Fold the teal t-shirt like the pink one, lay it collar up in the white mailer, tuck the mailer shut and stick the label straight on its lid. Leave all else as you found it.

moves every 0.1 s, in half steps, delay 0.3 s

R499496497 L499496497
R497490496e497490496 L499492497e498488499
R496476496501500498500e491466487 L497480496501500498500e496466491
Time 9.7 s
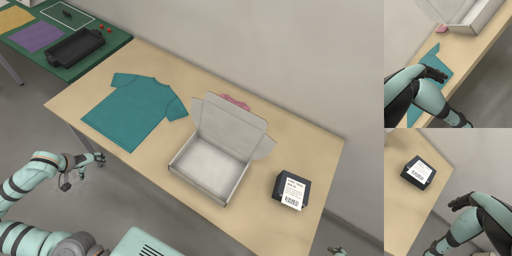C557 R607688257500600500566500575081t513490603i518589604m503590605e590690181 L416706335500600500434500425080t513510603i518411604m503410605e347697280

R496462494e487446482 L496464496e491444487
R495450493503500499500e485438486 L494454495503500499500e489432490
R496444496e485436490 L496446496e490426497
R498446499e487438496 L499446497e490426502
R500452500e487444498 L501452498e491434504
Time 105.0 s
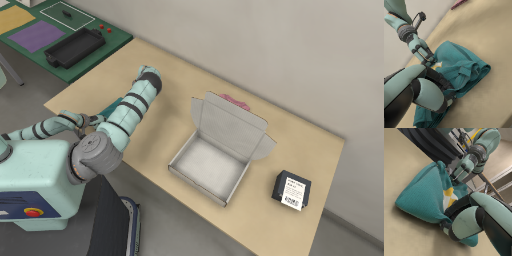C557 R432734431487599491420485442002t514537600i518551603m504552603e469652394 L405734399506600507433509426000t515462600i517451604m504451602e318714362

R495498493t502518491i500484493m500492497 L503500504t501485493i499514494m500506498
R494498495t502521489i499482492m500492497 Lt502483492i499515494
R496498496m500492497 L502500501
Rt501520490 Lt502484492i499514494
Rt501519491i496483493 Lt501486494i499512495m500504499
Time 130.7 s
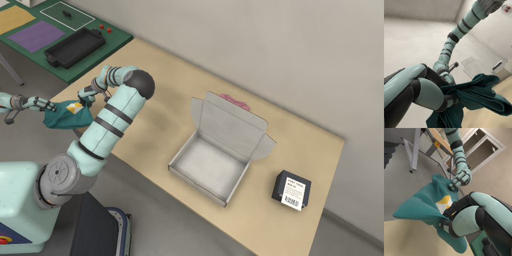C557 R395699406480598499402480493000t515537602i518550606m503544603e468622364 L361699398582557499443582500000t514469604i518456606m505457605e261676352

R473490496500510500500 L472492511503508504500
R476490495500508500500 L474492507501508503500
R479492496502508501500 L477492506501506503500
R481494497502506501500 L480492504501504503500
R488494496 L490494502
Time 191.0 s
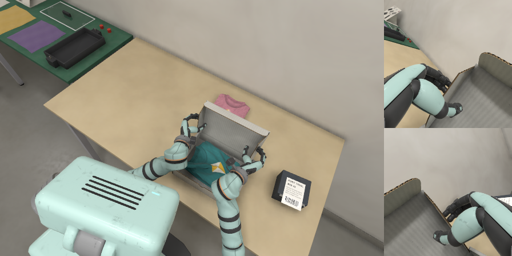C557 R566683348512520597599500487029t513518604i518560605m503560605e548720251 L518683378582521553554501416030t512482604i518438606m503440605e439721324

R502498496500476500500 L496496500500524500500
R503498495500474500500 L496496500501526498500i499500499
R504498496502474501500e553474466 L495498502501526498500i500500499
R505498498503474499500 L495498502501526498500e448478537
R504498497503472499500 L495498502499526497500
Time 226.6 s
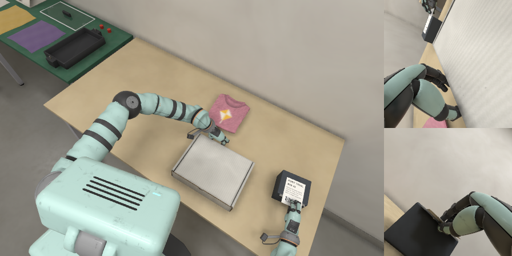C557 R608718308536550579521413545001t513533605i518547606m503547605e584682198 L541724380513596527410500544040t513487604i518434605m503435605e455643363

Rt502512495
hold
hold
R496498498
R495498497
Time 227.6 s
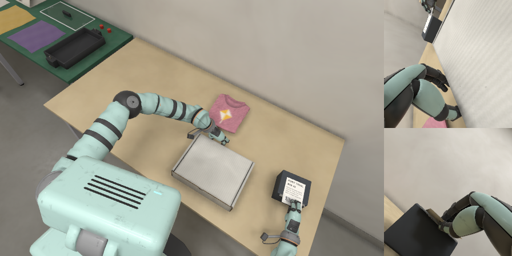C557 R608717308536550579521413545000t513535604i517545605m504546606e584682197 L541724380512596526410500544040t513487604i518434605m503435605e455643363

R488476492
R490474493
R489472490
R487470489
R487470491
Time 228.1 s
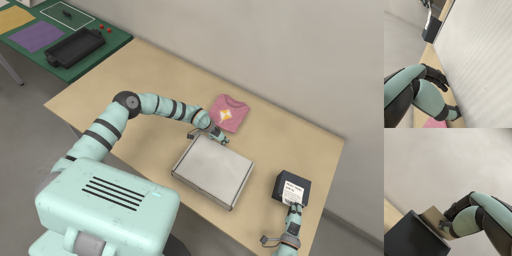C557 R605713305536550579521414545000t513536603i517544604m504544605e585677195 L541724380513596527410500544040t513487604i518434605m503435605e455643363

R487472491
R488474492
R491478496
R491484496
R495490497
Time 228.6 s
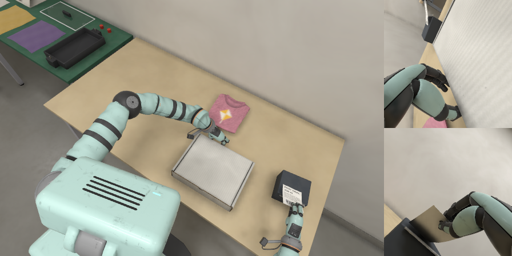C557 R602706302536550579521414546000t513536603i517544604m504544605e585671192 L541724380513596527410500544040t513487604i518434605m503435605e455643363

hold
hold
hold
R496492498
R496486500
R492482503e506486505
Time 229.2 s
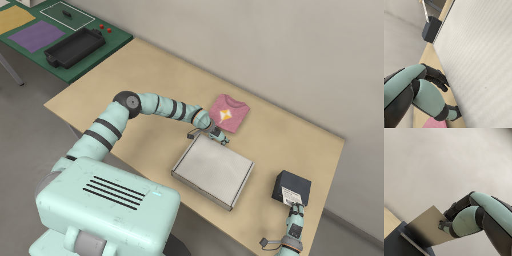C557 R602703302536550579521414545000t513536603i517544604m504544605e585669191 L541724380513596527410500544040t513487604i518434605m503435605e455643363

R489478504500502500500e505490507
R487476505e503494504
R483476507
R479474512501502498500
R471474517
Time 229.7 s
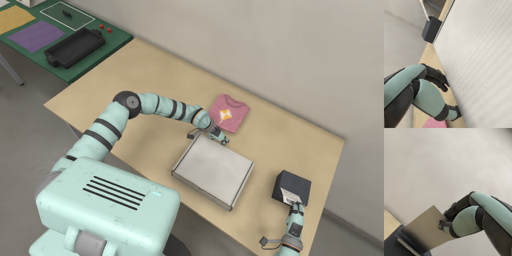C557 R601700302537550578522414545000t513536603i517544604m504544605e586666191 L541724380513596527410500544040t513487604i518434605m503435605e455643363

R465476521
R459478524500502500500
R453478528
R446480531503502499500e506538541
R439482537
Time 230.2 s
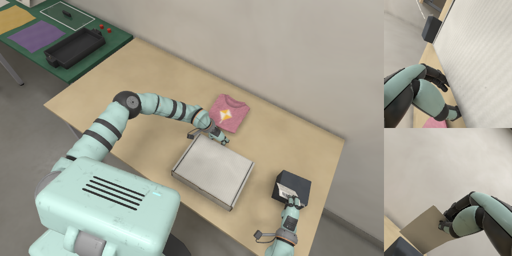C557 R595695306538550578522413545000t513536603i517544604m504544605e587668193 L541724380512596527410500544040t513487604i518434605m503435605e455643363

R436486540500502500500
R430488541500502500500
R426490541e487566572
R424494540501502498500e482564576
R424496540e472566580
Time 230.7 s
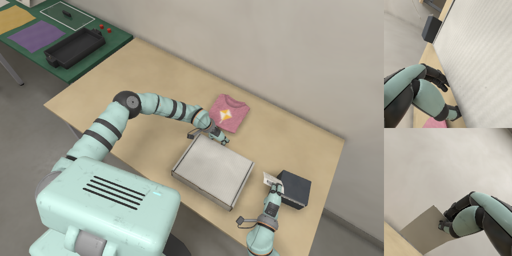C557 R580690316540549577523413543000t513536603i517544604m504544605e587680204 L541724380512596527410500544040t513487604i518434605m503435605e455643363

R424498540e464560578
R425500539502502501500e460554576
R431502535
R435504532501502498500
R441506529
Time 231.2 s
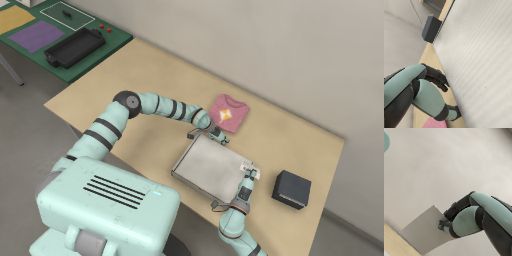C557 R559690328542549577523413543000t513536603i517544604m504544605e581699225 L541724380512596527410500544040t513487604i518434605m503435605e455643363

R447506525e463522547
R454506522502500501500e469516540
R460508518502502501500e469514531
R469508513e474510525
R475506510
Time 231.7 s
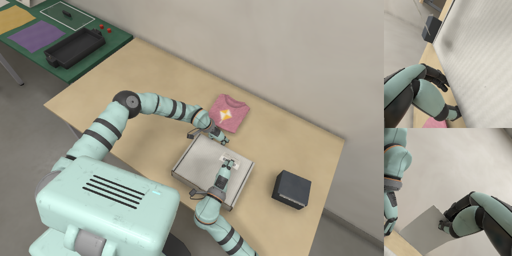C557 R543692337544548576524412541000t513536603i517544604m504544605e568710242 L541724380513596526410500544040t513487604i518434605m503435605e455643363

R480506508500500500500
R486506506
R489504504
R492502503t500511495
hold
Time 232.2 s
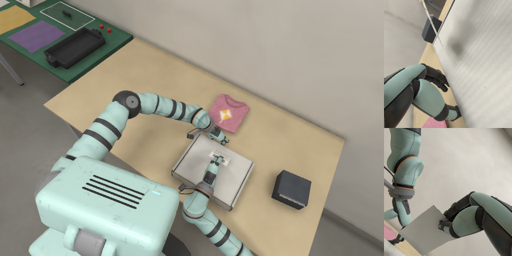C557 R535694341545547576524412540000t513536603i517544604m504544605e561713248 L541724380513596526410500544040t513487604i518434605m503435605e455643363

hold
hold
hold
hold
R499498497
R502498496
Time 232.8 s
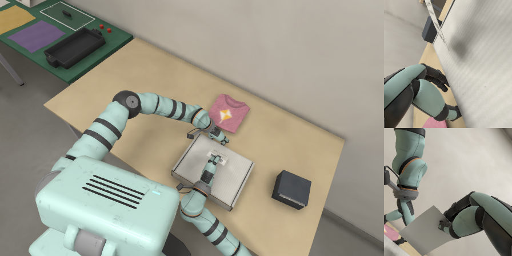C557 R533695343545547576524412541000t513536603i517544604m504544605e560714249 L541724380513596526410500544040t513487604i518434605m503435605e455643363

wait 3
R498498499499500497500
R498502499
R498506499497498496500
R497508501497498496500
R497512501498498495500
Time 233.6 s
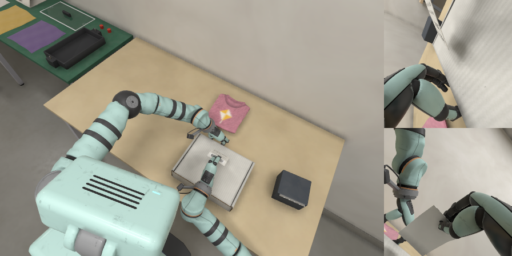C557 R533696342545547576524412541000t513536603i517544604m504544605e560714249 L541724380513596526410500544040t513487604i518434605m503435605e455643363

R498514499498498495500
R500514500
R500516500498500499500
R499514497
R497514496e503498499
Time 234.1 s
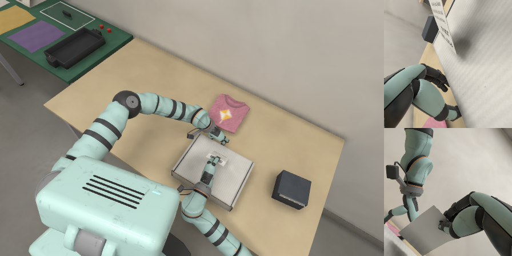C557 R533699343546547576519412543000t513536603i517544604m504544605e561713248 L541724380513596526410500544040t513487604i518434605m503435605e455643363

R496512494 L500492500
R494508490 L502486501497502501500
R492508489499500502500 L503480499495502502500
R494510490 L503478499495502502500
R494510490497500501500 L502476496495502502500
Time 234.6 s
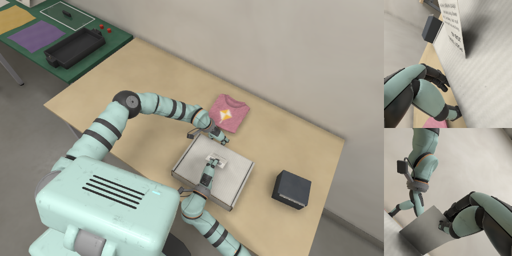C557 R533704343546547575519412544000t513536603i517544604m504544605e561714247 L541723380513596526410500544040t513487604i518434605m503435605e455643363

R494510490 L504476493494502504500
R496510491497500501500 L504474488494502504500
R496510491 L503474481495502502500
R495508493497500501500 L502476474495504502500
R496508494496500503500 L502480470494504504500
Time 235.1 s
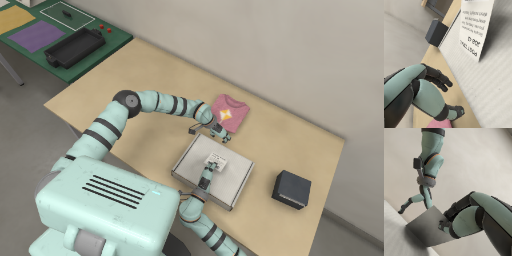C557 R531707340546549574520413545000t513536603i517544604m504544605e560715245 L542718380511597521411500546040t513487604i518434605m503435605e456642363

R496510494 L500484464494502504500
R498510495496500503500 L498486459494502504500
R497508496 L495490455494504504500
R497508496497500501500 L495494455492504503500
R497508496497500501500 L495500457492502503500
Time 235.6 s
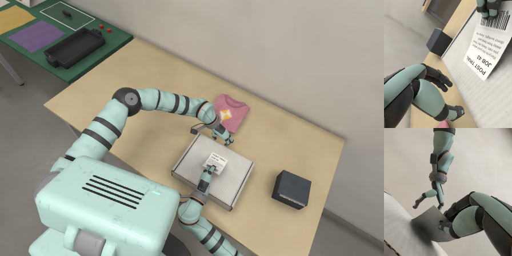C557 R530711339545551573521414547000t513536603i517544604m504544605e559717243 L543713373509598515412500548040t513487604i518434605m503435605e456638362

R497508496496500503500e504498502 L494502459494502504500
R499508497 L493504465494502504500
R499506497 L493506470495502502500
R498506499497500501500 L494506477495502502500
R498506499 L495504484495502502500
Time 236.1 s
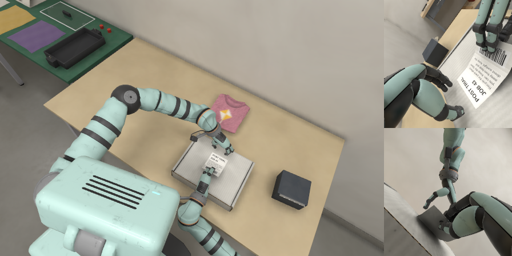C557 R530714338544555571523416550000t513536603i517544604m504544605e558717242 L541713361506599509413501550040t513487604i518434605m503435605e456634361

R498506499 L495504488495502502500
R498504499 L496504491495502502500
Rt501511496 L498500495497502501500
hold
hold
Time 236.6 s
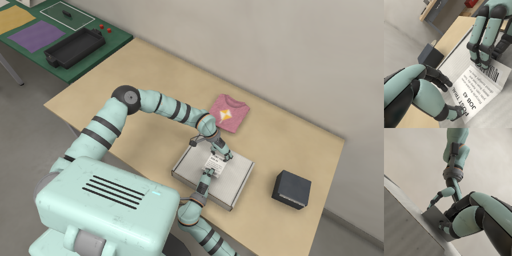C557 R530717338543556571524417551000t513536603i517544604m504544605e558717242 L540715355504600504414501552040t513487604i518434605m503435605e457635361

hold
L498500499
L498504499
L498506499
L496508498
L497508496
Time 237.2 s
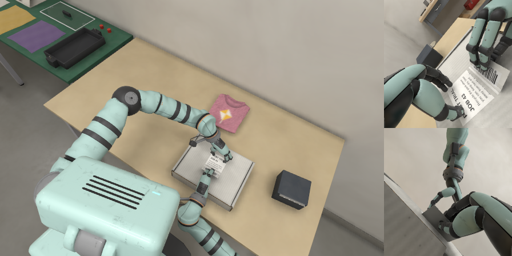C557 R530717338543556571524417551000t513536603i517544604m504544605e558718241 L540716355503600502415502552040t513487604i518434605m503435605e457636361

L499508497
L498508499
L498506499
Lt500500501
hold
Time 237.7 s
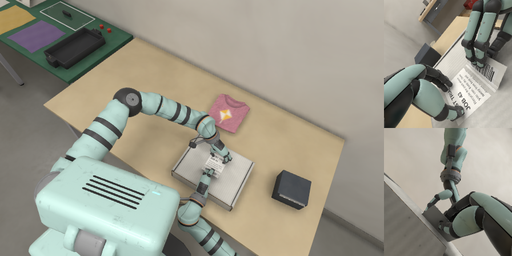C557 R530717338543556571524417551000t513535603i517544604m504544605e558717241 L540718355503600502415502552040t513487604i518434605m503435605e457638361

hold
Rt501506498i500496498m500497498 L496508498
R498496499t499500500i500499500m500499500
R500494500t500499500i500501500m500501500 L498508499
Rt500498500i500502500m500502500
R500494500t500498500i500503500m500503500
Rt500497500i500503500m500504500
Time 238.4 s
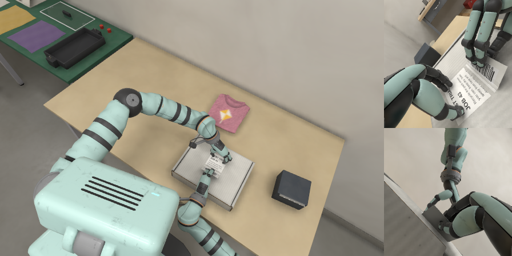C557 R530717338543556571524417551000t513535604i518544604m504544605e558717242 L540718355503600503415501552040t512487604i518435605m503435605e458638361

R496496494t500494500i500505500m500507500
R493494487t500493500i500505501
R489492481t499494500
R488492479
R489490477i500501500m499501500 Lt496500500
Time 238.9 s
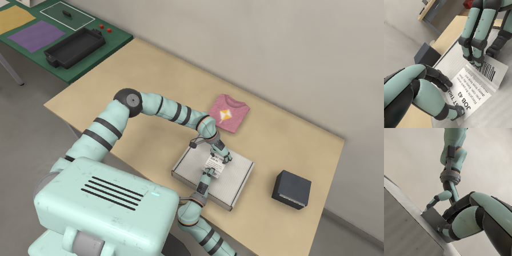C557 R530716338543556571524417551006t513529604i517548604m504548605e558718241 L540718355503600503415501552040t513487605i518435605m503435605e458638361

R492486476499498502500 Lt494501500
R495484475499496502500t498501499e512494488 Lt493502500
R499482475500494500500 Lt492503500
R504478473502494501500t497503499 Lt491504500
R511476474501494503500t497500499i500504500m500504500 Lt492504500
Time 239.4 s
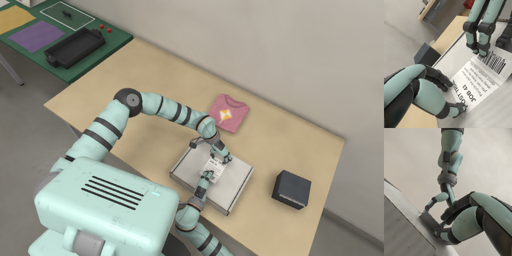C557 R528715333542556571524417551018t514522605i518552605m504553605e557719238 L540718354503600502415501552037t517485604i518435605m503435605e458638361

R521476477499492502500t497492499i500510500m500509500 Lt493504500
R527476478499492502500t497484499i500515500m500514500 Lt494505500
R534474477499492502500t497478498i500517500m500516500
R538474477499492502500t496474497i500518500m500518500e553456470
R540474478501492503500t495472495i500518500m500518500 Lt496507501
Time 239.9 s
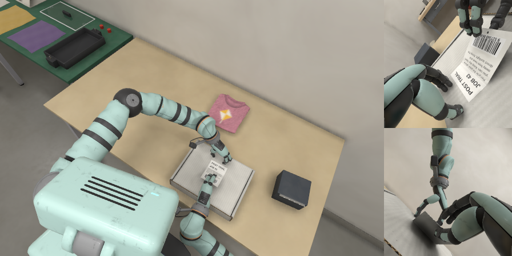C557 R530710327537557574521418552022t514521604i518556605m503556605e564715233 L540718354503600502415501552037t512484604i518434605m503435605e458638361

R542476478501492503500t496474494i500514500m500518500 Lt496508501
R541478480499490502500t498489498 Lt497508501
R539482488500492500500t501503502i500506499 Lt498509501
R535486493500492500500t501506503e534448472
R530490493499492502500e530450475 Lt499509500
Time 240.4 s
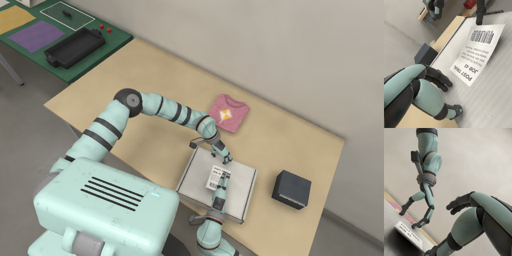C557 R540704321530557577519418554081t511485601i518583606m503583605e577704224 L540718354503600503415501552037t511484604i518434605m503435605e458638361

R523492494499494502500t501503501e522460478
R518494495500496500500t501502501e515470483 Lt499510500
R510494498500498500500
Lt499510500
R497498501 Lt499511500
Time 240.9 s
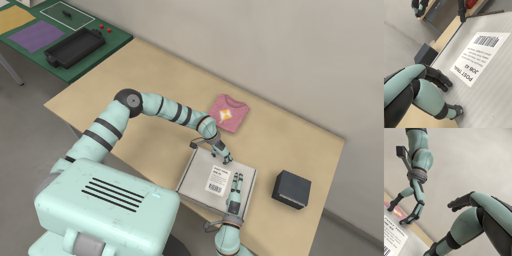C557 R549701318523558578516418556081t512488603i518587605m503589605e586690216 L540718354503600503415501552038t511485604i518434605m503435605e458638361

Lt500511500
hold
hold
R496498503
R496498504 Lt501510501
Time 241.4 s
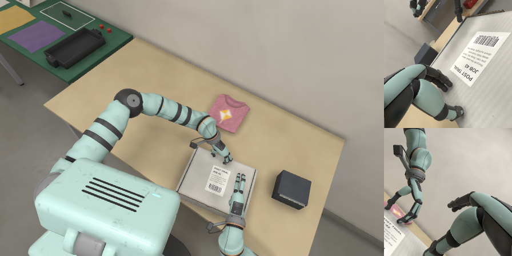C557 R551701318522558579516418556081t513490603i518588605m503589605e587688215 L541718354503600503415501552039t511487604i518434605m503435605e458638361

hold
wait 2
R502498501496498503500 L493504501t501510500
R506496501494498508500 L492496498t502510500
R511496501491500509500 L494490490
R515496501489500508500 L495482482498498499500t501500500
